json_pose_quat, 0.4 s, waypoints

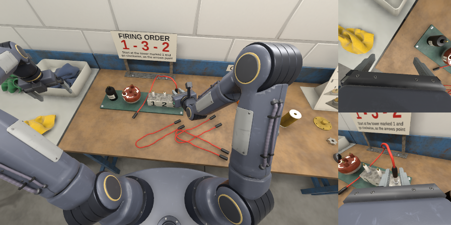R 557 -41 129, 85 32 -41, 35 -94 0, 26. L 467 518 209, 14 6 -99, 40 -92 0, 110. Base. Head 0 56. Camera 43 2 700, 55 0 -83, 0 -100 0
{"right": {"position": [0.557, -0.041, 0.129], "rotation": [0.098, -0.826, -0.148, -0.535], "gripper": 0.026}, "left": {"position": [0.467, 0.518, 0.209], "rotation": [0.015, -0.976, -0.203, -0.074], "gripper": 0.110}, "base": [0.000, 0.000, 0.000], "head": [0.001, 0.984]}

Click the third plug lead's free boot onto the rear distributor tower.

{"right": {"position": [0.518, -0.055, 0.147], "rotation": [0.106, -0.836, -0.171, -0.510]}, "left": {"position": [0.468, 0.518, 0.208]}}
